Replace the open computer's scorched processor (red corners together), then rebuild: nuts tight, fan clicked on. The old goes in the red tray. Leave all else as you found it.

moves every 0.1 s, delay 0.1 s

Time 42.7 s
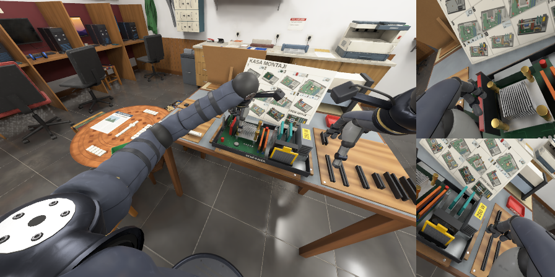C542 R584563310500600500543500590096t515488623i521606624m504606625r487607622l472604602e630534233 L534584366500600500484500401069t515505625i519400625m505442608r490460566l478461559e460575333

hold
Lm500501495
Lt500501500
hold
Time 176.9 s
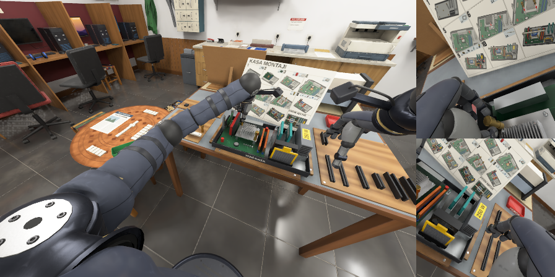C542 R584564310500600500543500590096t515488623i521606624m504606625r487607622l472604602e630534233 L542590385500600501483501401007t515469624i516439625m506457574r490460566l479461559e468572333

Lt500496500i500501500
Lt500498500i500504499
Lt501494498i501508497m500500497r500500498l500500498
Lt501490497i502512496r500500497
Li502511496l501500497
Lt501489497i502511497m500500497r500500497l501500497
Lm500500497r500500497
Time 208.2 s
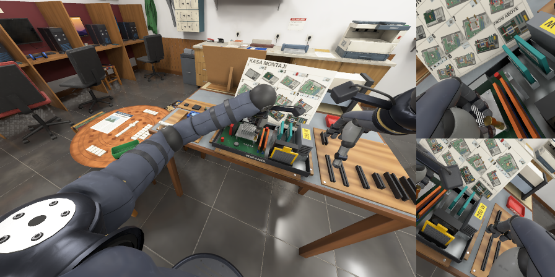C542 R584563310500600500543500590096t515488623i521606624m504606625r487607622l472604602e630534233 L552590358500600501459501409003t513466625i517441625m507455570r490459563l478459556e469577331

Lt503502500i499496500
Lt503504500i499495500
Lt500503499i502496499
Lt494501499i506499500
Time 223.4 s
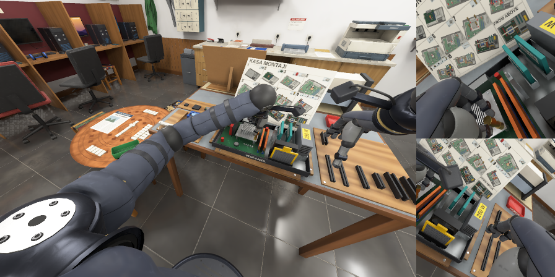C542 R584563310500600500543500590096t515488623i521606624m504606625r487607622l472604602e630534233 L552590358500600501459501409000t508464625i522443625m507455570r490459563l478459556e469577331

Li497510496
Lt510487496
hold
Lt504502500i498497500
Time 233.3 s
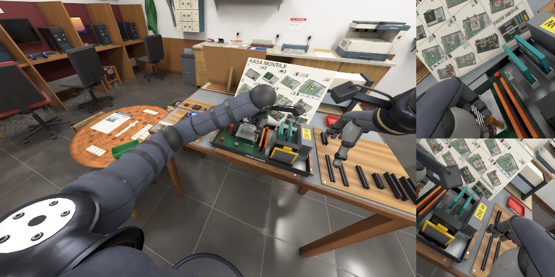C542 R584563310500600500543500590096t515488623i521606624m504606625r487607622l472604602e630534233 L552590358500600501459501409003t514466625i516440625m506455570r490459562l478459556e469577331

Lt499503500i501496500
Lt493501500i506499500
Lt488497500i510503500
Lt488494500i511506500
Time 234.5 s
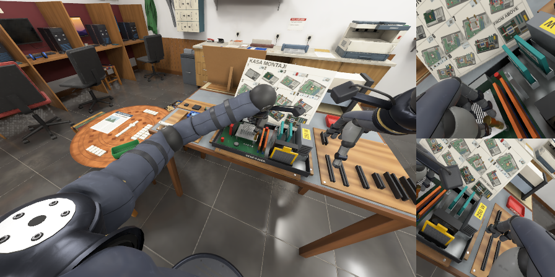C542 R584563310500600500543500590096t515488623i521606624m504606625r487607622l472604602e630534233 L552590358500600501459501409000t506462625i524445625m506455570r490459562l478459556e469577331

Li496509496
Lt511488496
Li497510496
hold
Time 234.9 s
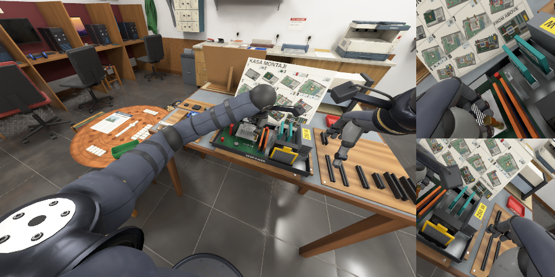C542 R584563310500600500543500590096t515488623i521606624m504606625r487607622l472604602e630534233 L552590358500600501459501409002t510466625i519442625m506455570r490459562l478459556e469577331

Lt508486495
Lt503501499i499497500
Lt502504499i499494500
Lt501504500i500495500
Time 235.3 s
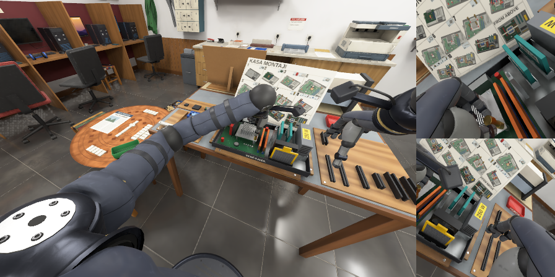C542 R584563310500600500543500590096t515488623i521606624m504606625r487607622l472604602e630534233 L552590358500600500459501409004t515467625i516440625m506455570r490459562l478459556e469577331

Lt496502500i504497500
Lt490498500i509501500
Lt487495500i511505500
Lt491493500i509506500
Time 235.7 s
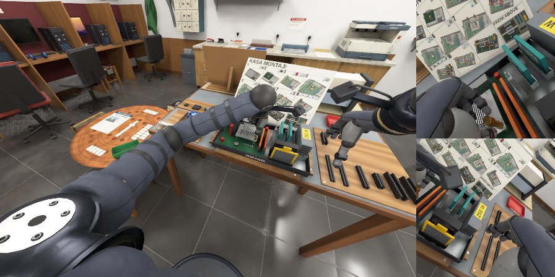C542 R584563310500600500543500590096t515488623i521606624m504606625r487607622l472604602e630534233 L552590358500600500459501409009t511470625i520436625m506455570r490459562l478459556e469577331

Lt498492500i502508499
Lt506489499i497511498
Lt510488498i494513496
Lt511492499i496508498
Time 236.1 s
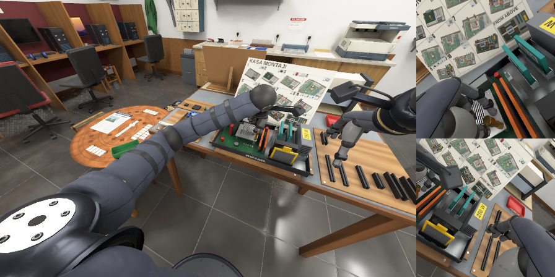C542 R584563310500600500543500590096t515488623i521606624m504606625r487607622l472604602e630534233 L552590358500600500459500409000t504462625i526445625m506455570r490459562l478459556e469577331

Li496507497
Lt511493498
Lt511491497i496508496
Li496508496
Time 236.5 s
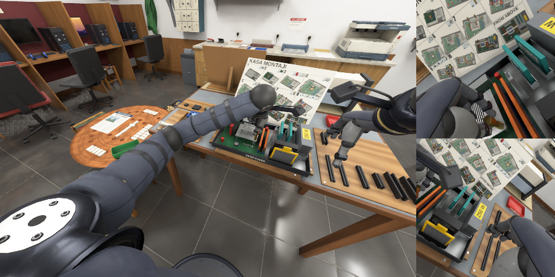C542 R584563310500600500543500590096t515488623i521606624m504606625r487607622l472604602e630534233 L552590358500600501459501409000t506463625i524444625m506455570r490459562l478459556e469577331

Lt511489496i496509496
Li496510496
Lt510487496
hold
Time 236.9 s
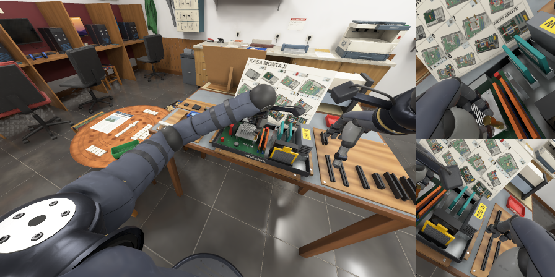C542 R584563310500600500543500590096t515488623i521606624m504606625r487607622l472604602e630534233 L552590358500600501459501409002t511466625i519442625m506455570r490459562l478459556e469577331

Lt504500499i499498500
Lt502503499i499495500
Lt501504499i499495500
Lt498503500i502496500
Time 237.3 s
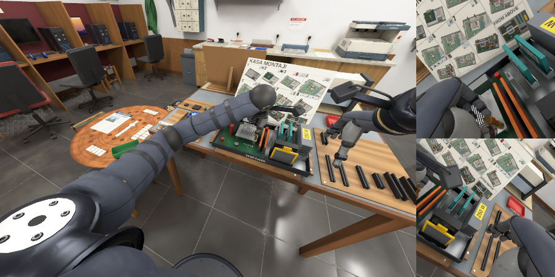C542 R584563310500600500543500590096t515488623i521606624m504606625r487607622l472604602e630534233 L552590358500600500459501409006t515468625i515439625m506455570r490459562l478459556e469577331

Lt492500500i507499500
Lt488496500i511503500
Lt488493500i511506500
Lt495492500i505507499
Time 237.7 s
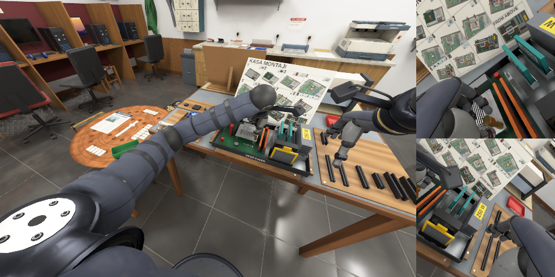C542 R584563310500600500543500590096t515488623i521606624m504606625r487607622l472604602e630534233 L552590358500600500459501409008t508469624i522436625m506455570r490459562l478459556e469577331

Lt504490499i499510498
Lt510488499i495512497
Lt512492499i495509498
hold
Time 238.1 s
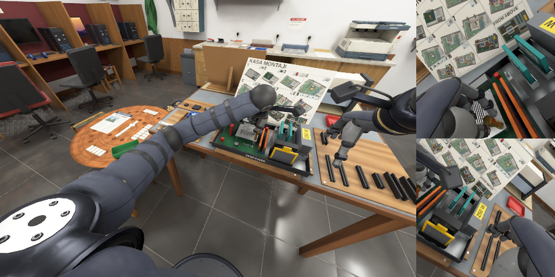C542 R584563310500600500543500590096t515488623i521606624m504606625r487607622l472604602e630534233 L552590358500600500459501409000t505461624i526446624m506455570r490459562l478459556e469577331

Li496507497
Lt510492497i496508496
Lt510490497i496508496
Lt511489496i496509496
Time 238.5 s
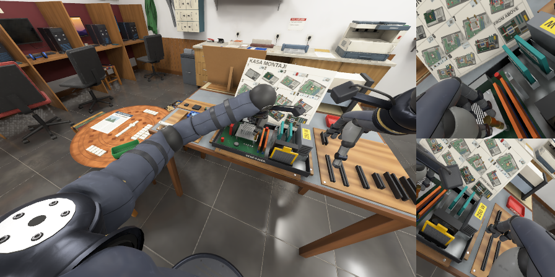C542 R584563310500600500543500590096t515488623i521606624m504606625r487607622l472604602e630534233 L552590358500600501459501409000t507464625i523444625m506455570r490459562l478459556e469576331

Li496510496
Lt510487496
hold
Lt503499499i499499500
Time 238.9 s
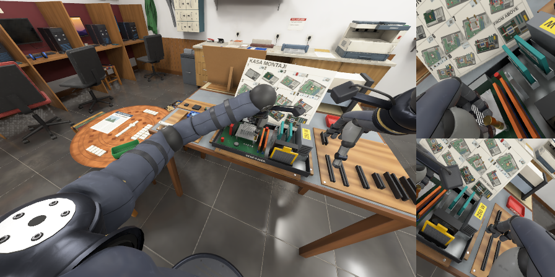C542 R584563310500600500543500590096t515488623i521606624m504606625r487607622l472604602e630534233 L552590358500600501459501409003t513466625i517441625m506455570r490459562l478459556e469577331

Lt501502499i499496500
Lt500504499i499495500
Lt498503500i500496500
Lt494501500i505498500
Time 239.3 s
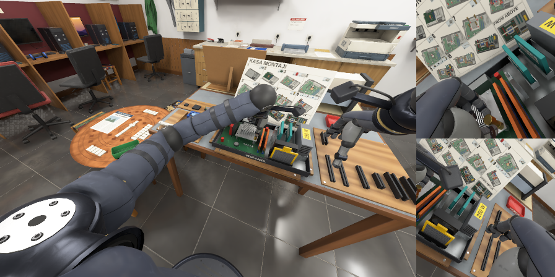C542 R584563310500600500543500590096t515488623i521606624m504606625r487607622l472604602e630534233 L552590358500600500459501409007t516468625i516438625m506455570r490459562l478459556e469577331

Lt489497500i510502500
Lt488494500i512505500
Lt492493500i508507500
Lt500491500i501508499
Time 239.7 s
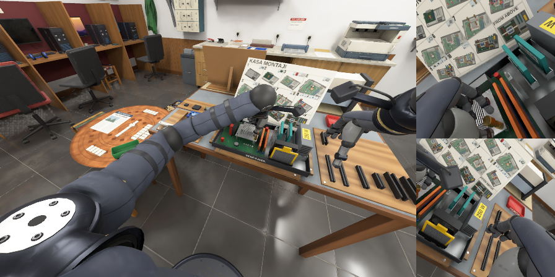C542 R584563310500600500543500590096t515488623i521606624m504606625r487607622l472604602e630534233 L552590358500600500459501409005t504467625i527439626m506455570r490459562l478459556e469577331

Lt507489499i495511497
Lt510488498i493512496
Lt510493499i495508497
Lt511494498
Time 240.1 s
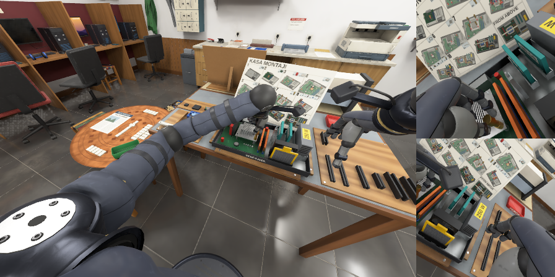C542 R584563310500600500543500590096t515488623i521606624m504606625r487607622l472604602e630534233 L552590358500600500459501409000t505461625i525444625m506455570r490459562l478459556e469577331

Lt511492498i497508497
Lt510491497i497508496
Lt509489496i496509496
Lt509488496
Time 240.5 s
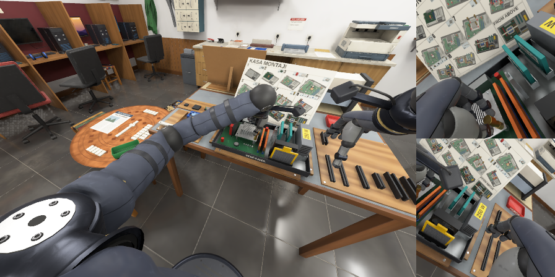C542 R584563310500600500543500590096t515488623i521606624m504606625r487607622l472604602e630534233 L552590358500600500459501409001t509464625i522442626m506455570r490459562l478459556e469577331

Lt509487496i497511496
Lt507487495
Lt506486495
Lt500501499i498498500
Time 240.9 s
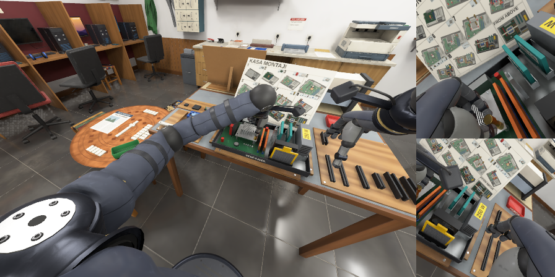C542 R584563310500600500543500590096t515488623i521606624m504606625r487607622l472604602e630534233 L552590358500600501459501409003t516466625i517441625m506455570r490459562l478459556e469577331

Lt500504500i499495500
Lt499504500i499495500
Lt495503500i503497500
Lt490499500i508500500
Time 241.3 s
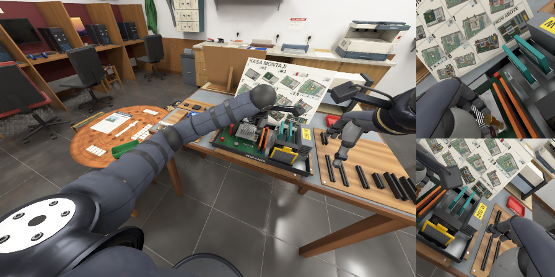C542 R584563310500600500543500590096t515488623i521606624m504606625r487607622l472604602e630534233 L552590358500600501459501409008t516469625i516437625m506455570r490459562l478459556e469577331

Lt487495500i511504500
Lt489494500i510506500
Lt497492499i504508499
Lt505489499i497510498
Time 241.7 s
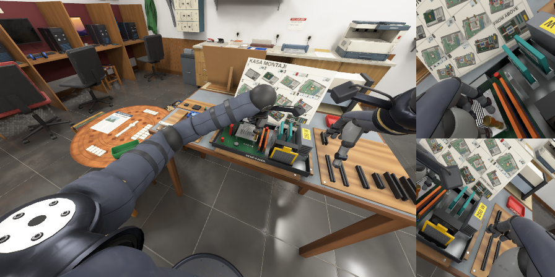C542 R584563310500600500543500590096t515488623i521606624m504606625r487607622l472604602e630534233 L552590358500600500459501409004t503467625i527439626m506455570r490459562l478459556e469577331

Lt510487498i494513496
Lt511493499i495509497
Li496508497
Lt511493498
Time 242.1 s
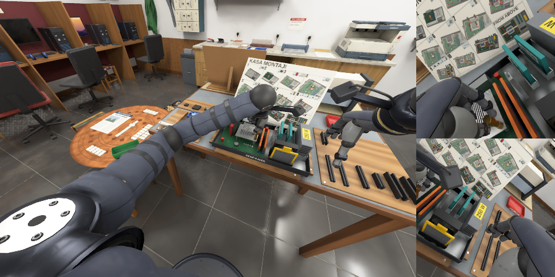C542 R584563310500600500543500590096t515488623i521606624m504606625r487607622l472604602e630534233 L552590358500600500459501409000t505461625i525445625m506455570r490459562l478459556e469577331

Li496508496
Lt511490497i496508496
Lt510489496i496509496
Lt509488496i496510496
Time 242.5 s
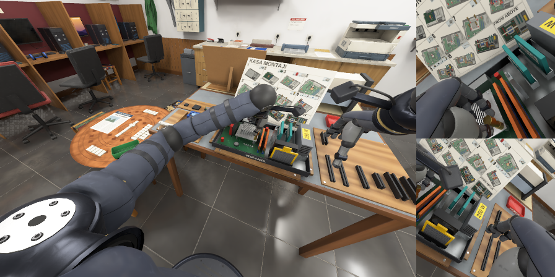C542 R584563310500600500543500590096t515488623i521606624m504606625r487607622l472604602e630534233 L552590358500600500459501409001t509465625i521442625m506455570r490459562l478459556e469577331

Lt508487495
hold
Lt501500499i499499500
Lt499503499i499496500
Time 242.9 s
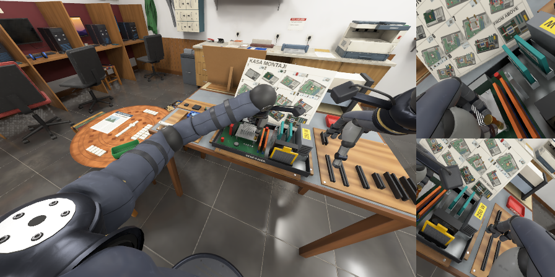C542 R584563310500600500543500590096t515488623i521606624m504606625r487607622l472604602e630534233 L552590358500600501459501409003t517466625i516441625m506455570r490459562l478459556e469577331

Lt499504500i499495500
Lt497503500i501496500
Lt492501500i506499500
Lt488497500i511503500
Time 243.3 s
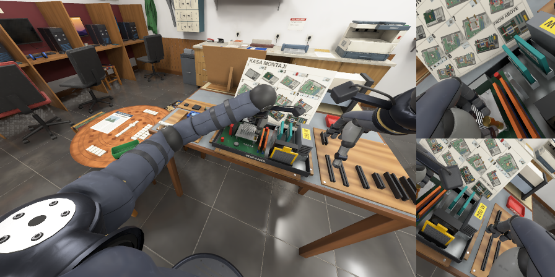C542 R584563310500600500543500590096t515488623i521606624m504606625r487607622l472604602e630534233 L552590358500600501459501409009t516470625i515436625m506455570r490459562l478459556e469577331

Lt488494500i512506500
Lt494492500i507507500
Lt502490499i500509498
Lt508488499i494512497
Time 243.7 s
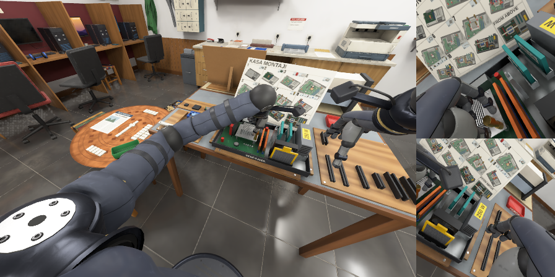C542 R584563310500600500543500590096t515488623i521606624m504606625r487607622l472604602e630534233 L552590358500600500459501409002t502465625i528441625m506455570r490459562l478459556e469577331

Lt510488498i494512496
Lt510494499i495508497
Lt511494499i497507497
Li497507497
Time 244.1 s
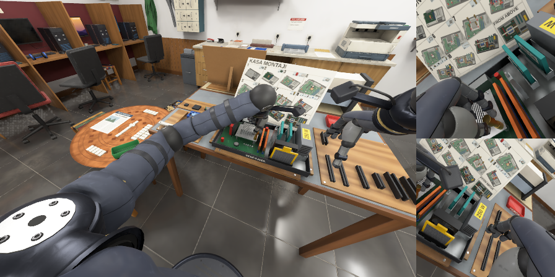C542 R584563310500600500543500590096t515488623i521606624m504606625r487607622l472604602e630534233 L552590358500600500459501409000t505461625i525445625m506455570r490459562l478459556e469577331

Lt510491498i497508497
Lt509490497i496508496
Li496509496
Lt508489496
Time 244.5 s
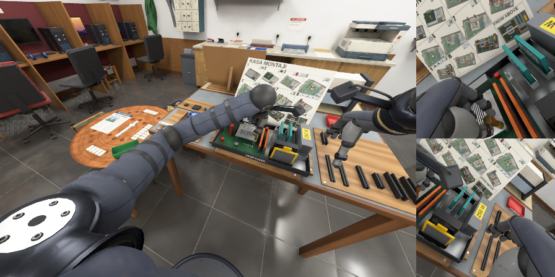C542 R584563310500600500543500590096t515488623i521606624m504606625r487607622l472604602e630534233 L552590358500600501459501409001t509464625i522443626m506455570r490459562l478459556e469577331

Lt508488496i498510496
hold
Lt502490497i500508497
Lt498498499i501501499
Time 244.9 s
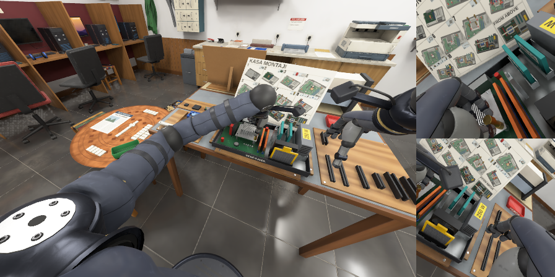C542 R584563310500600500543500590096t515488623i521606624m504606625r487607622l472604602e630534233 L552590358500600500459501409003t513466625i519441625m506455570r490459562l478459556e469577331

Lt496504500i502496500
Li501496500
Lt500504500i499496500
Lt503502500i497498500
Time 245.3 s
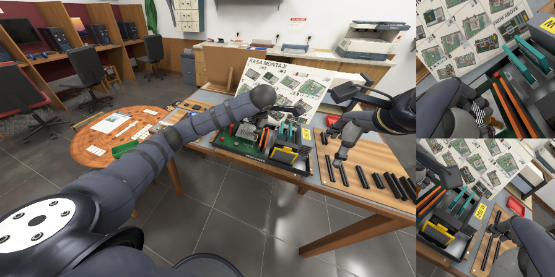C542 R584563310500600500543500590096t515488623i521606624m504606625r487607622l472604602e630534233 L552590358500600500459501409007t510468625i521438625m506455570r490459562l478459556e469577331

Lt505501500i496499500
Lt499500500i501500500
Lt501500500i499500500m500501502r500500501
Lt502501499i498500500m500501504r500501503l501501503
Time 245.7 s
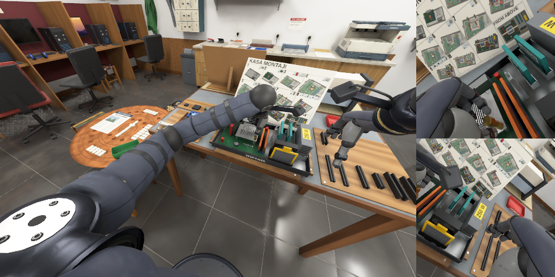C542 R584563310500600500543500590096t515488623i521606624m504606625r487607622l472604602e630534233 L552590358500600500459501409010t512470625i518436625m506455570r490459562l478459556e469577331

Lt503501499m500501504
Lt501493499i498503500r500500503
Lt500495500i499504500
Li500505500
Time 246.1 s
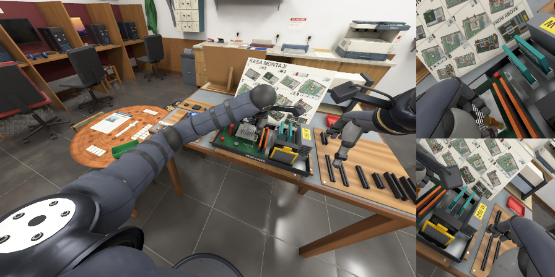C542 R584563310500600500543500590096t515488623i521606624m504606625r487607622l472604602e630534233 L552590358500600500459501409006t515468624i515437625m506456574r490460565l479460559e469577331

Lt500501500
Lt501496499i501504499m500500499
Lt501491497i501507497m500500497r500500497l500500498
Lt502487496i502509496
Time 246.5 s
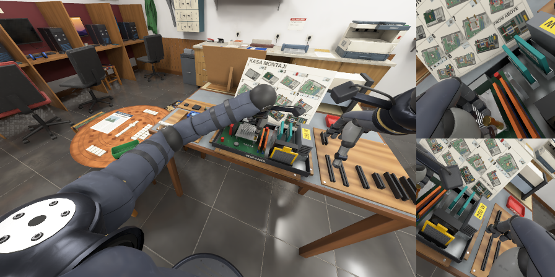C542 R584563310500600500543500590096t515488623i521606624m504606625r487607622l472604602e630534233 L552590358500600500459501409004t515467624i516439626m506456574r490460566l479460559e469577331

Lm500500497l501500497
Lt501489497i501510497m500500497r500500497
Lm500500497l501500498
L500499500m500500497r500500497l500500498
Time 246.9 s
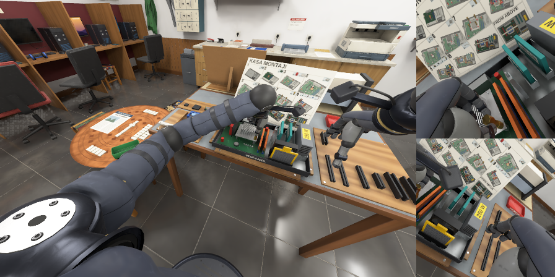C542 R584563310500600500543500590096t515488623i521606624m504606625r487607622l472604602e630534233 L552590358500600500459501409002t515465624i516439625m507456570r490460562l479460556e469577331

L500498500m500500497r500500497l500500498
L500497500
L500497500m500500497r500499497l500500498
L500497500
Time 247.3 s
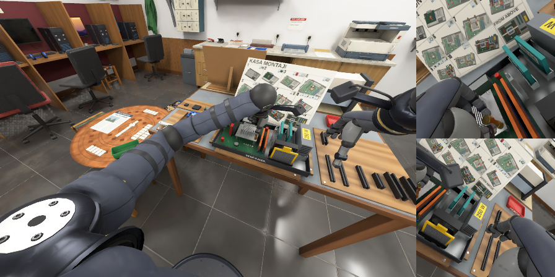C542 R584563310500600500543500590096t515488623i521606624m504606625r487607622l472604602e630534233 L552589358500600500459501409002t515465624i515439625m507456567r491460559l479460554e469576331

Lm500500497l500499498
hold
Lm500499498r499499499
hold
Lr499499499l500499499
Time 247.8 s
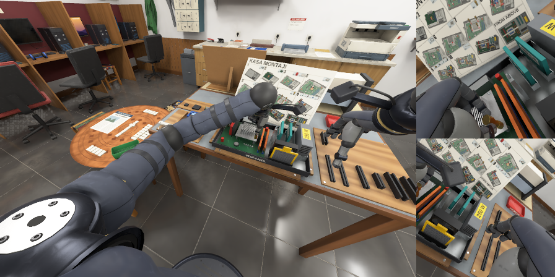C542 R584563310500600500543500590096t515488623i521606624m504606625r487607622l472604602e630534233 L552589358500600500459501409003t515465624i515439625m507455563r490458557l479459552e469576331

hold
L499496500
L499487500
L492478503
L480473508
L467473513
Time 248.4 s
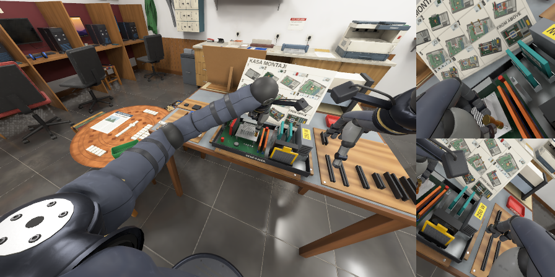C542 R584563310500600500543500590096t515488623i521606624m504606625r487607622l472604602e630534233 L551584358500600501459501409003t515465624i515439625m507455563r490458556l478458551e469573332

L458478517
L454485519e462494505
L452490520
L452494520
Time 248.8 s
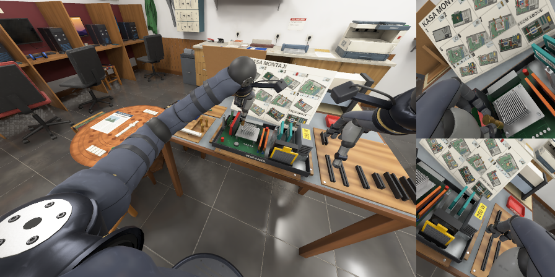C542 R584563310500600500543500590096t515488623i521606624m504606625r487607622l472604602e630534233 L535575365500600501459501409003t515465624i515439625m507455563r490458556l478458551e457570334

L452498519500501500500
L452503520
L452507520501500501500
L453512519
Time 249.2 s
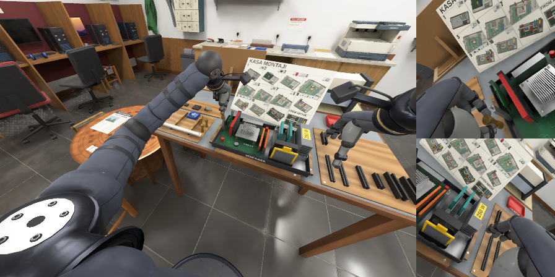C542 R584563310500600500543500590096t515488623i521606624m504606625r487607622l472604602e630534233 L514573374501600501458501409003t515465624i515439625m507455563r490458556l478458551e439571333

L455517518
L459525517
L464534515
L473538511e470510483
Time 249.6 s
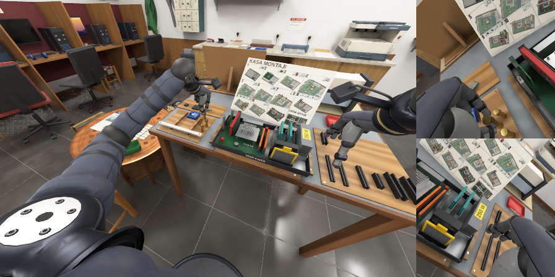C542 R584563310500600500543500590096t515488623i521606624m504606625r487607622l472604602e630534233 L494581382500600501458501409003t515465624i515439625m507455563r490458556l478458551e423575327

L484538506
L493531502
L498522500
L500512500
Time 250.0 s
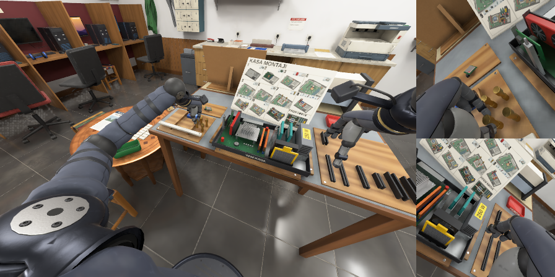C542 R584563310500600500543500590096t515488623i521606624m504606625r487607622l472604602e630534233 L486596385500600501458501409003t515465624i515439625m507455563r490458556l478458551e414579321

L500505500
L500501500
hold
hold
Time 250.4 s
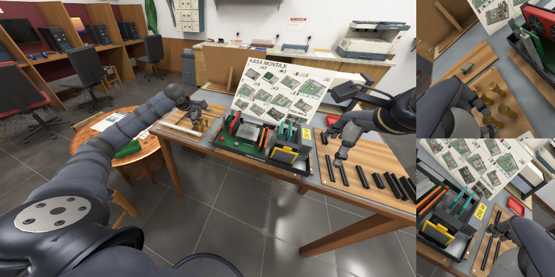C542 R584563310500600500543500590096t515488623i521606624m504606625r487607622l472604602e630534233 L486600385500600502458501409003t515465624i516439625m507455563r490458556l478458551e413580321

Lt501494498i501506498
Lt500499500i500501500
Lt500501500i500499500
Lt500503500i500497500
